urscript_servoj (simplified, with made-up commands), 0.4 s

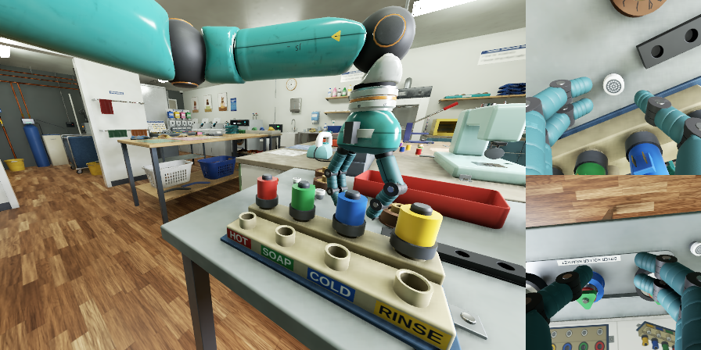R joints 120 89 -110 112 110 -78 -59, 405 -336 142, 1 0 -100, -15 99 -1, 40, tips 0 -29 146, 12 28 147, -12 28 146. L joints 85 54 -69 97 -89 89 -48, 477 159 58, -1 -1 -100, -31 -95 1, 40, tips 0 29 146, 12 -28 147, -12 -28 147. Torso joints 483. Base. Camera 172 68 186, 66 70 -28, 73 -68 0
right: servoj([2.0952, 1.5495, -1.9155, 1.9510, 1.9136, -1.3569, -1.0264])
right: rq_move(175)
right: set_thumb([0.000, -0.029, 0.146])
right: set_index([0.012, 0.028, 0.147])
right: set_middle([-0.012, 0.028, 0.146])
left: servoj([1.4871, 0.9463, -1.2082, 1.6874, -1.5560, 1.5518, -0.8354])
left: rq_move(174)
left: set_thumb([0.000, 0.029, 0.146])
left: set_index([0.012, -0.028, 0.147])
left: set_middle([-0.012, -0.028, 0.147])
set_torso([0.483])
set_base([0.000, 0.000, 0.0000])

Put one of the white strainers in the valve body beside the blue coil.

right: rq_move(174)
right: set_middle([-0.012, 0.027, 0.146])
left: servoj([1.4453, 0.9292, -1.2291, 1.6936, -1.5992, 1.5097, -0.8237])
left: rq_move(184)
left: set_thumb([0.000, 0.025, 0.146])
left: set_index([0.012, -0.024, 0.147])
left: set_middle([-0.012, -0.024, 0.147])
